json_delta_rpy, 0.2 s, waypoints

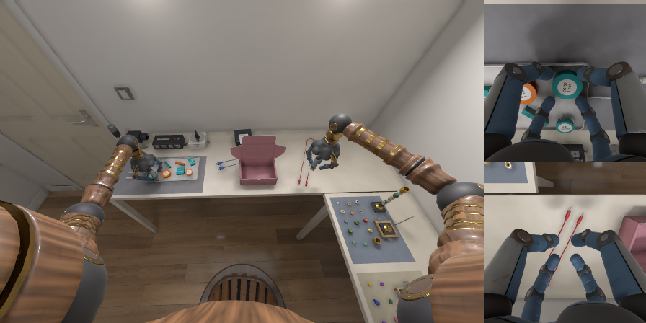R 697 -350 185, 0 0 -100, 63 78 0, 35, tips 0 -28 179, 27 0 179, 0 27 179, -27 0 179. L 662 608 28, 0 0 -100, -78 63 0, 62, tips 0 41 179, 41 0 179, 0 -41 179, -41 0 179. Base. Camera 112 6 943, 60 5 -80, 8 -100 0

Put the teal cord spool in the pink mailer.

{"right": {"position": {"x": 0.0, "y": 0.1, "z": 0.0}, "thumb": {"thumb_x": 0.0, "thumb_y": -0.7, "thumb_z": 0.6}, "index": {"index_x": -0.1, "index_y": 0.0, "index_z": 0.3}, "middle": {"middle_x": 0.0, "middle_y": -0.1, "middle_z": 0.3}, "ring": {"ring_x": 0.1, "ring_y": 0.0, "ring_z": 0.3}}, "left": {"position": {"x": 1.4, "y": -1.6, "z": -4.4}, "rotation": {"roll": 0.1, "pitch": -0.1, "yaw": 0.0}, "thumb": {"thumb_x": 0.0, "thumb_y": -0.6, "thumb_z": -0.2}, "index": {"index_x": -0.5, "index_y": 0.0, "index_z": -0.1}, "middle": {"middle_x": 0.0, "middle_y": 0.2, "middle_z": 0.0}, "ring": {"ring_x": 0.2, "ring_y": 0.0, "ring_z": 0.0}}}
